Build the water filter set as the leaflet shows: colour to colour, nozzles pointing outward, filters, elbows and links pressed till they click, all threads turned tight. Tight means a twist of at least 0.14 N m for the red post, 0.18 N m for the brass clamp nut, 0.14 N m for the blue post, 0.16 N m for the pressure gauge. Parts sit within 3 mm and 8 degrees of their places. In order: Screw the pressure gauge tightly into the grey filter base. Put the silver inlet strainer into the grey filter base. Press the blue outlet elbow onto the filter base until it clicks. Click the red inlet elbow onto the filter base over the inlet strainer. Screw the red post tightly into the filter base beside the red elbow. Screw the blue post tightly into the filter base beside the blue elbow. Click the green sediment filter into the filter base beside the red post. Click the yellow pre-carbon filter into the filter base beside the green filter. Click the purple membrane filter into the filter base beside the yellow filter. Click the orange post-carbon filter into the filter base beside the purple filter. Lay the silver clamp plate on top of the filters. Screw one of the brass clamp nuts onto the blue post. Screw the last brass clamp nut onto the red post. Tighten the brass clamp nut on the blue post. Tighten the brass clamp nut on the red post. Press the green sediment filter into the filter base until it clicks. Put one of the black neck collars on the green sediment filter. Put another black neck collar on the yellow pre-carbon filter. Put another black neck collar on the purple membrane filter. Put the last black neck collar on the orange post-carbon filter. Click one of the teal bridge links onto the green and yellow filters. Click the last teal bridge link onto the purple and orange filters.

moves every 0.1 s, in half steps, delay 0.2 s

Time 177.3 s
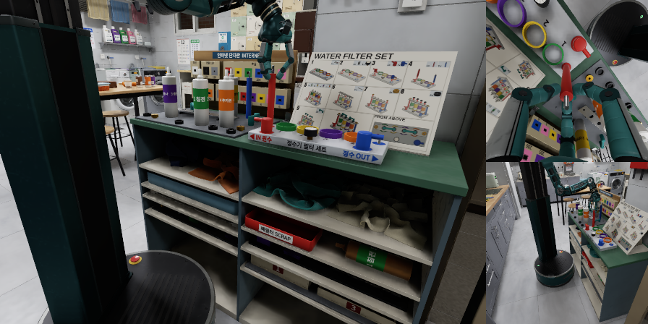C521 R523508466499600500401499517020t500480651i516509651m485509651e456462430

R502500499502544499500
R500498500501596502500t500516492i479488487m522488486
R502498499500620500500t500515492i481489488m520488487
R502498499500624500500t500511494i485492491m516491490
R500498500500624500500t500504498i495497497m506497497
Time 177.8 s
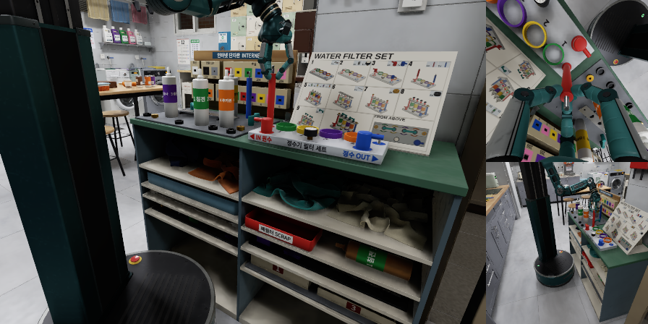C521 R523508466500600501408499538016t500483651i514508650m487508650e456462429

R500498500500608500500t500499500i501500500m499500500
R501498497498526501500t500499500
R500500500498434501500t500499500i501500500m499501500
R497500499500386500500
R497500499500376500500t500499502i503502502m497502502
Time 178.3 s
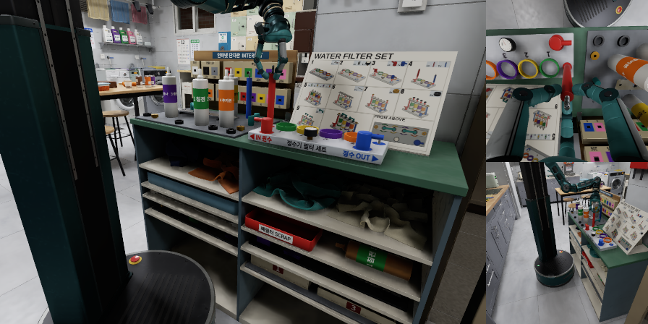C521 R523508466500600500450500587020t500481651i516509651m485509651e465456439

R499498498500376500500t500501500i498499499m503498499
R502500499501384497500t500511495i486492493m514492492
R504500499501426497500t500520490i475486485m525486484
R502500499499480498500t500520489i475486483m525485482
R500500500500544500500i476486484
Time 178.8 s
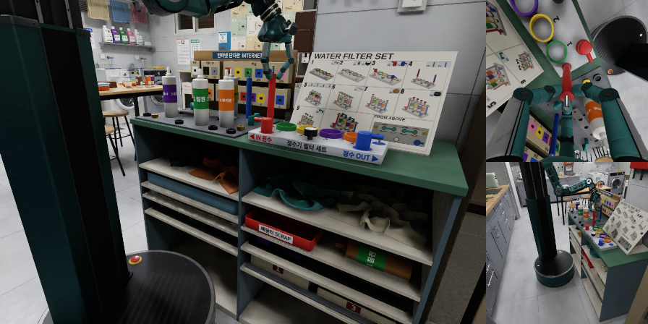C521 R523508466500600500400500500017t500483651i515508650m486508650e454463428

R500500500501594502500m525486483
R502500499501620502500t500513493i483490490m518489489
R502500499500624500500t500510495i487493493m514492492
R500500500500624500500t500503499i495497498m505497498
R500498500498608501500t500499500i500500499m500500499
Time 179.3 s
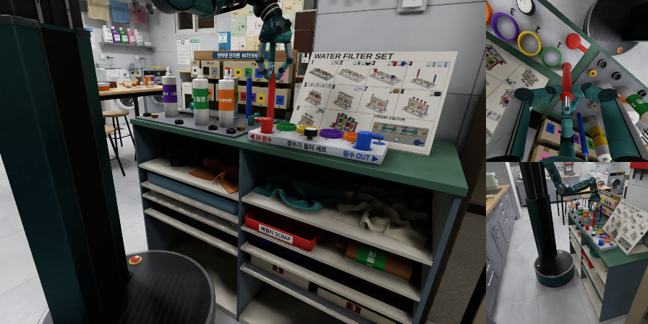C521 R523508466500600501418499558016t500483651i514508650m486508650e458461432

R502500499498526501500t500499500i501500500m499500500
R500500500500436500500m499500499
R497500499500386500500
R497498497500376500500t500497501i503502502m499501502
R499500498499376498500m496502502
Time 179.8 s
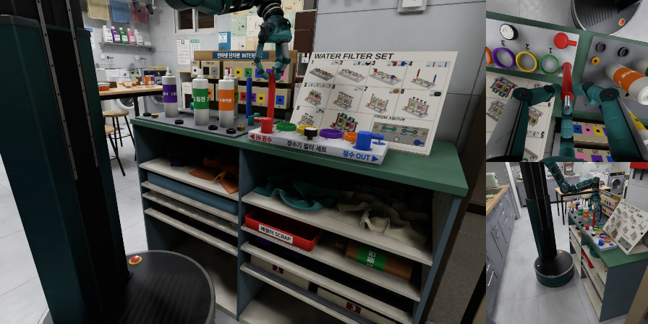C521 R523508466500600501433499574021t500481651i516509651m485509650e463458437

R502500499501384497500t500506498i492495497m508496497
R504500499501426497500t500517492i479488488m519489488
Rt500522489i473484482m526485482
R502498499500496500500i476486483
R502498499500500500500
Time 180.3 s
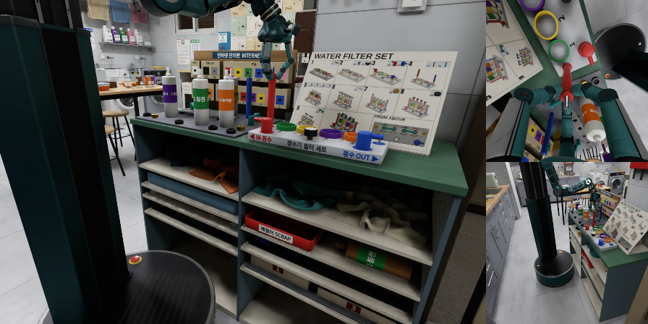C521 R523508466500600500400500495016t500483650i514508651m486508650e453463426

Rt500516491i479488486m521488486
R500498500500508500500t500514493i482490488m519489488
R500498500500550500500t500516492i479488486m521488486
R500500500501596502500t500515492i480489487m520489487
R500500500500620500500t500513493i483490489m517490489
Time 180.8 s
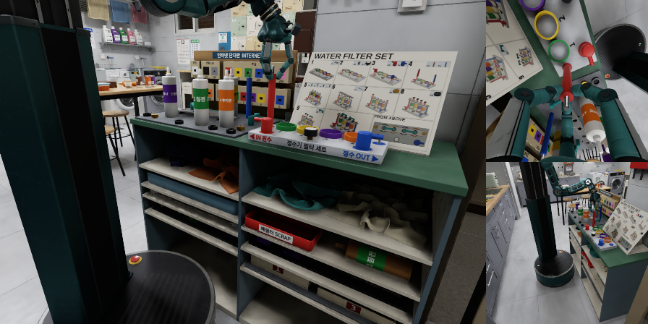C521 R523508466500600500400500500016t500483650i514508650m486508650e453463426

R500498500498622501500t500511495i486492492m514492492
R502498499500624500500t500504499i495497498m505497498
R502498499500608500500t500499500i501500500m499500500
R502500499500524500500
R500500500501434502500t500498499i501500499m499501499
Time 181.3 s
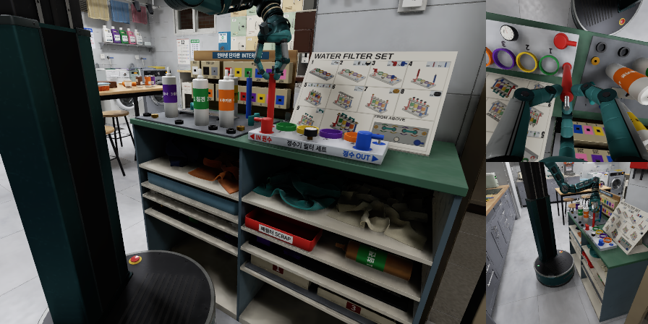C521 R523508466501600501451500587018t500483651i515509651m486508651e463458437

R497500499500386500500
R497500499500376500500t500497502i502501501m499501502
R499500498499376498500t500496502i503502502m500500502
R502500499499384498500
R502500499501426497500t500500501i501500500m499500500
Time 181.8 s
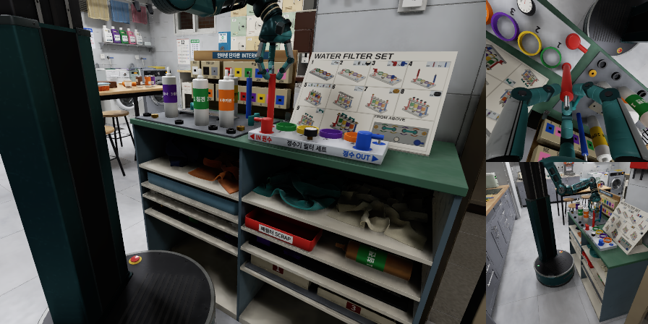C521 R523508466499600500407499538023t500479652i517510651m484510651e458461432

R502500499502480499500t500510497i489493495m510494495
R499502498500544500500t500519491i478487487m520488487
R498500501500594500500t500522488i473484482m527485481
R500500500500620500500
R500498500501624502500t500513493i482489489m520489488
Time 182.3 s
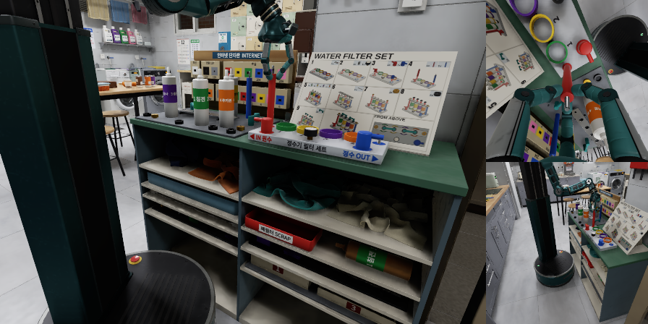C521 R523508466500600500401500517016t500484651i514508650m486508651e454463427

R500498500501624502500t500504498i494496497m507496497
R501498502498608501500t500499500i501500500m499500500
R500498500498526501500t500499500i501501500m499501500
R500500500498436501500t500498500i501501500m498501500
R500500500500386500500
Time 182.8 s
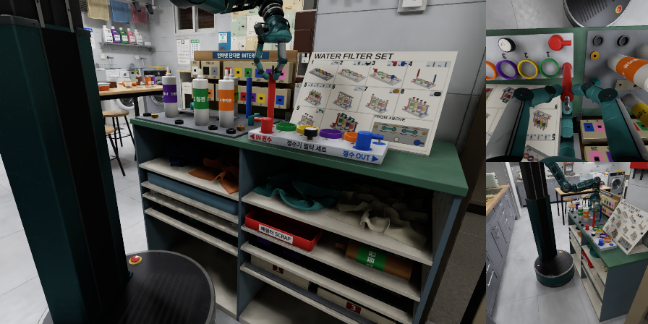C521 R523508466500600501461500592019t500482651i516509651m485509651e465456439

R497498499500376500500t500497501i503501501m500500501
R499498498499376498500t500497501m502499501
R501500497501384497500
R502500499501426497500t500503499i495497498m504498498
R502500499499480498500t500513495i484491492m515492491
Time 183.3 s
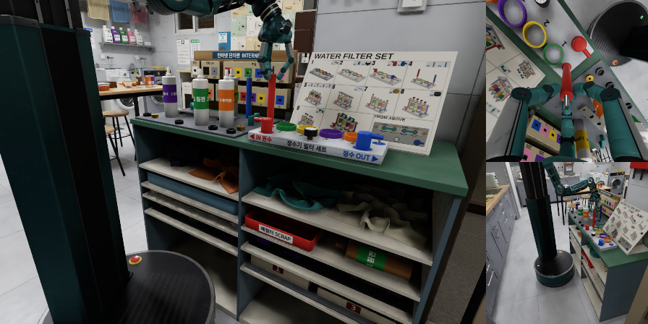C521 R523508466500600500401500517024t500478652i518511652m484509652e456462430

R499502498500544500500t500520490i475485484m524486483
R500500500501594502500t500518490i475486483m525485481
R500500500501620502500t500515493i479488487m522487485
R500498500500626500500t500511495i484491491m517490490
R500498500500626500500t500504498i494497497m506496497
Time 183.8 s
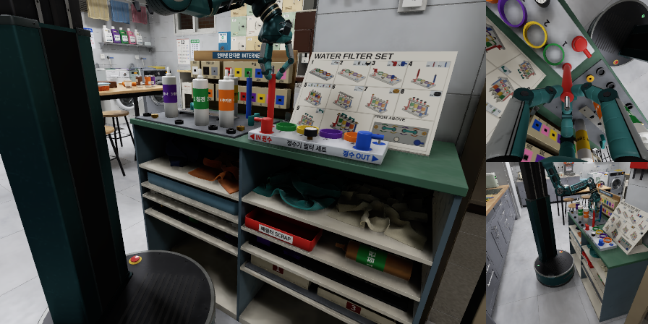C521 R523508466500600501407499538016t500484650i514508650m486508651e456462429

R500498500498608501500t500499500i501500500m499500500
R500500500498524501500t500499500
R500500500500434500500t500499500m499500500
R498500501500386500500
R497498499500376500500t500499501i499499500m502499499
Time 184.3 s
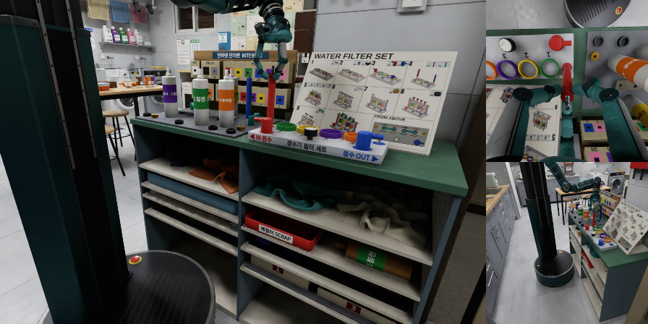C521 R523508466500600500450500587020t500482650i516509651m485509651e466456439

R499500498502376499500t500509497i488493494m513492493
R502500499501384497500t500517492i479488487m523487486
R504500499501426497500t500520489i476486484m525486483
R502500499499478498500
R502500499500544500500
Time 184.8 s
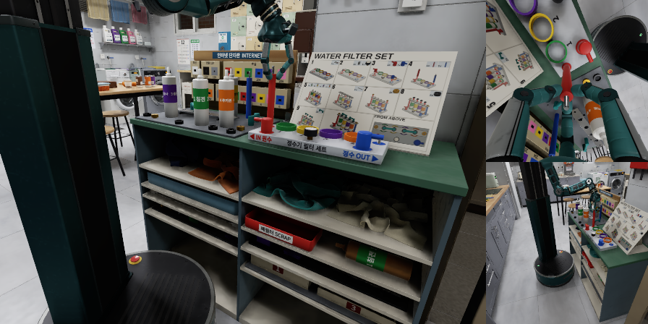C521 R523508466500600500400500500016t500483651i514508650m487508650e454463427

R502500499501596502500i478487485
R502500499500620500500
R502500499500624500500t500514493i483490490m518489489
R502500499500624500500t500505498i494496497m507496497
R502498499498610501500t500499500i501500500m499500500
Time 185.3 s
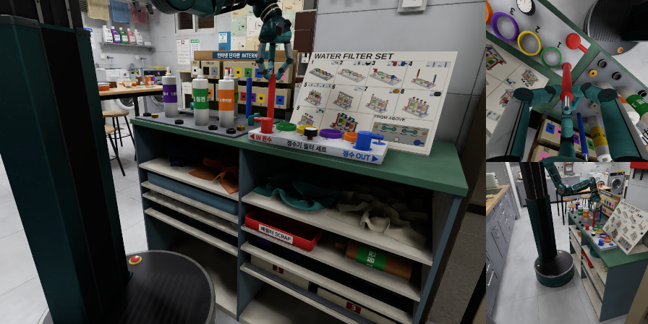C521 R523508466500600501418500557016t500483650i514508650m487508650e458461432

R502500499498526501500t500499500
R500500500499434503500t500499500m499500500
R497500499498386501500
R499500496500378500500t500497502i503502502m499501502
R499500496500376500500t500501500i498499499m502499499
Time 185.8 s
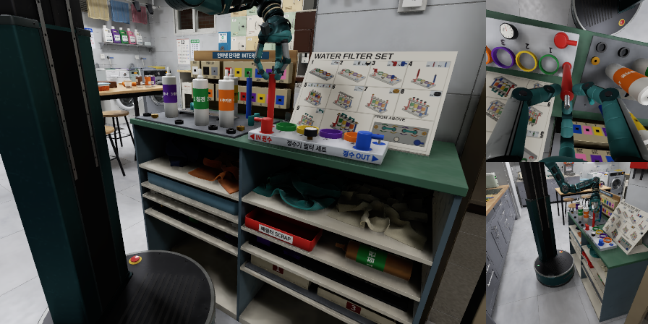C521 R523508467500600500433499574020t500480651i516509651m485508651e463458437

R501500497499384498500t500511495i487492493m514492492
R502500499501426497500t500520490i476486485m524486484
Rt500519490i476486484m525485482
R502500499502496499500
hold
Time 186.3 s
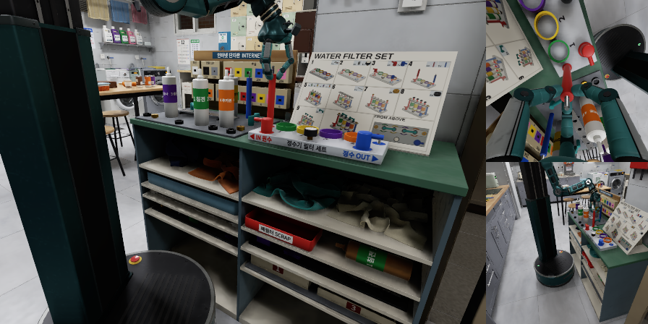C521 R523508466500600500400500495016t500483650i514508650m486508651e454463426

Rt500517491
R502498499500508500500
R500500500501550502500
R500500500501596502500
R500500500501620502500
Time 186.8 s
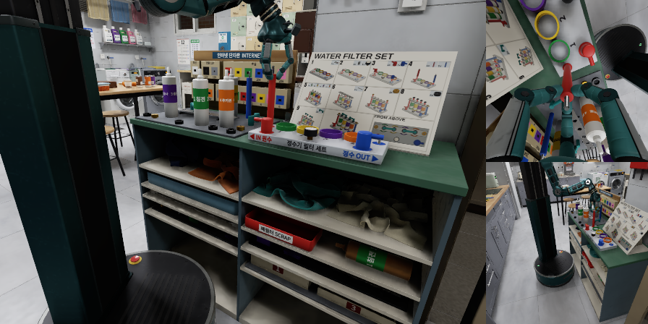C521 R523508466501600501400501500016t500483650i514508650m486508650e453463426

R500500500498624501500t500513493i482490489m519489488
R500500500498624501500t500504498i494496497m507496497
R502498499500608500500t500499500i501500500m499500500
R502500499500524500500t500499500
R500500500501434502500t500499500i501500500m499501500
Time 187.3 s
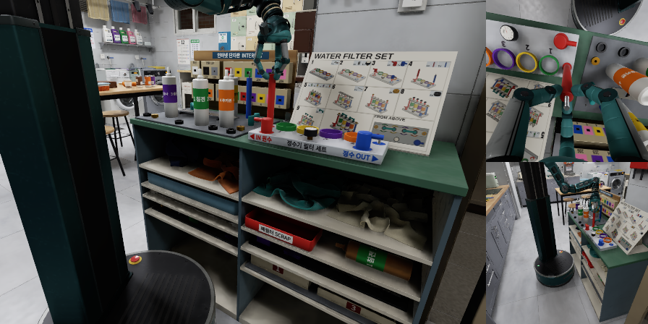C521 R523508466501600500451500587017t500482651i515508650m486508651e463458437

R497500499500386500500
R499500498499376498500t500496502i503502502m500500502
R499500498499376498500t500501500i498499500m503498499
R500500500499384498500t500510495i487492493m514492492
R502500499501426497500t500520490i476486485m524486483
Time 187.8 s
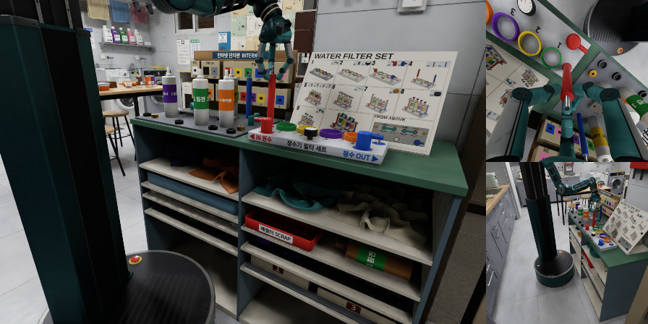C521 R523508466500600500407500538023t500479652i517510651m484509652e458461432

R502498499502480499500t500520490i476486484m526485482
R500498500503544501500t500518491m525486483
R500498500501594502500
R500498500500620500500t500512494i483490490m518490489
R500498500500624500500t500509496i487493493m514492492
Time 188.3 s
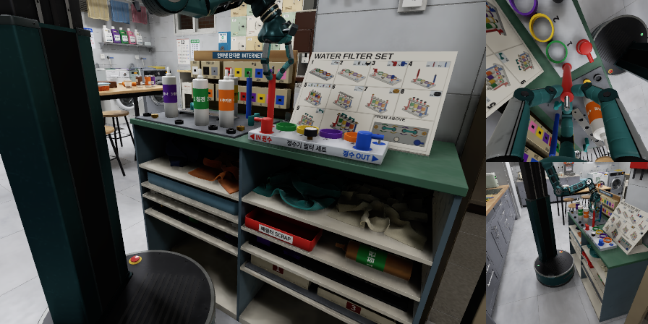C521 R523508466500600501401500517016t500483650i514508650m487508651e454463427

R500498500500624500500t500503499i495497498m505497498
R500498500498608501500t500499500i500500499m500500499
R502498499498526501500i501500500m499500500
R500500500500434500500t500499499m499500499
R497500499500386500500
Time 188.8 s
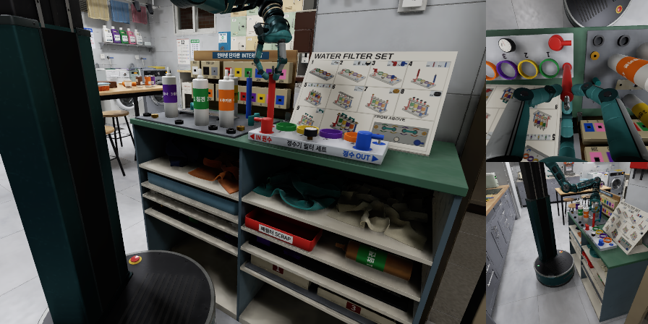C521 R523508466500600500462500592019t500482651i516509651m485509651e465456439

R497500497500376500500t500496502i503502502m500500502
R499500498500376500500t500500501i498499500m503499500
R502500499501384497500t500510496i487492493m514492493
R504500499501426497500t500519490i476486484m523486483
R502500499501480497500t500519490i476486483m525486482
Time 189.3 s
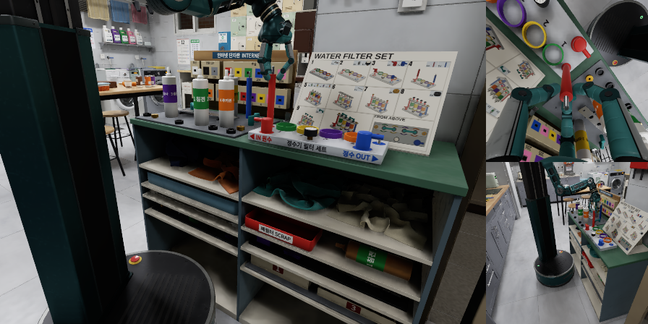C521 R523508466499600500401499517021t500480652i516510652m485509652e456462430

R502498499500544500500t500517491
R502498499501596502500
R502498499500620500500t500514492i480489487m521488485
R502498499500624500500t500511495i484491491m517491490
R500498500500624500500t500504498i494497497m506497497
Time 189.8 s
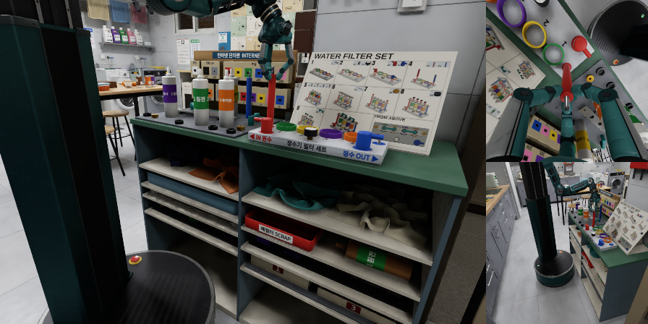C521 R523508466500600501408499538016t500483650i514508650m487508651e456462430

R500498500500608500500t500499500i501500500m499500500
R501498497498526501500t500499500
R500498500499434503500t500499500
R497500499500386500500
R497500497500376500500t500496502i503502501m500500501
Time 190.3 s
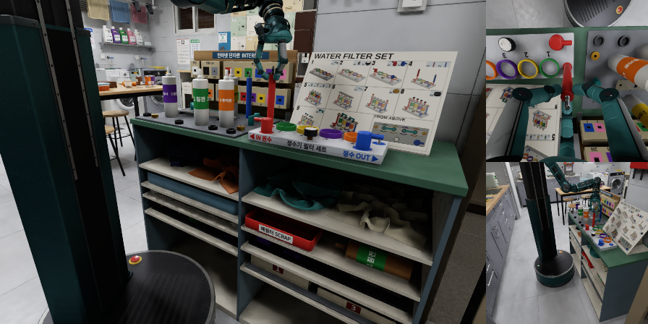C521 R523508466500600500450500587020t500481650i517510651m485509651e465456439

R499500498499376498500t500500501i498499499m502499499
R502500499501384497500t500510496i487492493m514492492
R502500499501426497500t500519490i476486485m524486484
R502500499502480499500t500519489i476486484m525486482
R502498499501544502500t500517491
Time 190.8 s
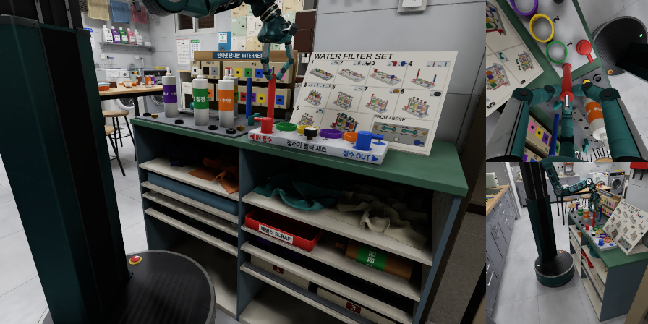C521 R523508466500600500400500500017t500482650i515509650m486508651e454463428

R502498499501594502500i477487485m524486483
R502498499500620500500t500514493i480489488m522488486
R502498499500626500500t500511495i484491491m517490490
R500498500500624500500t500504498i494497497m506497497
R500498500500608500500t500499500i500500499m499500500
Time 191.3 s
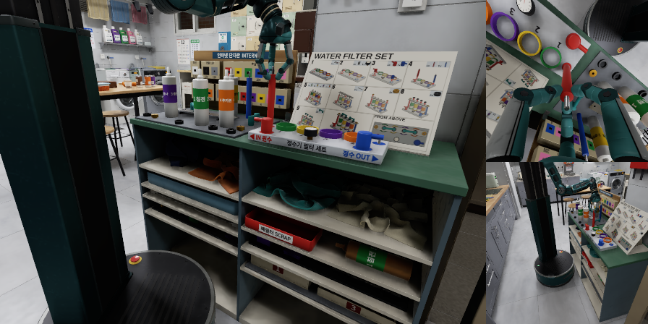C521 R523508466500600501418499558016t500483650i514508650m487508650e458461432

R501500497498524501500t500499500i501500500
R500500500498434501500
R497500499500386500500
R497500499500376500500t500496502i503502502m497502502
R499500498500376500500t500505498i493496497m508495496
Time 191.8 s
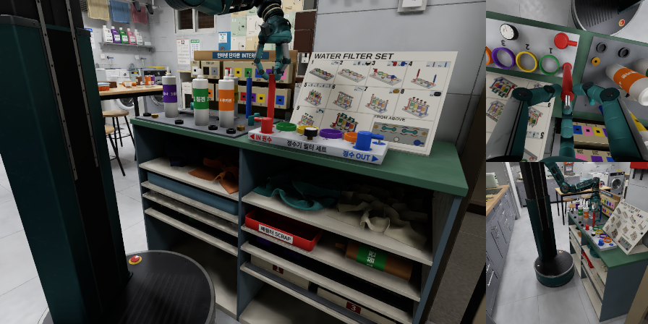C521 R523508467500600500433500574020t500481651i517510650m485508651e463457437

R502500499501384497500t500514494i482490490m519489489
R502500499501426497500t500521489i474485483m527485481
R502498499501472497500i477487484
Ri478487485
hold
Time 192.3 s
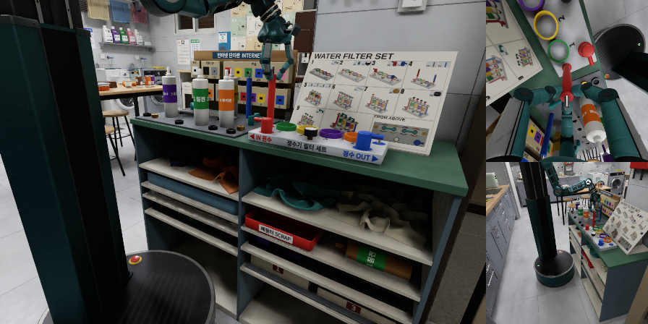C521 R523508466500600500400500495016t500483650i514508650m487508650e453463426

R502498499502508499500m524486483
R502498499501550502500
R502498499501596502500
R502498499500620500500t500515492i481489488m522487485
R502498499500624500500t500512494i485491491m517490489
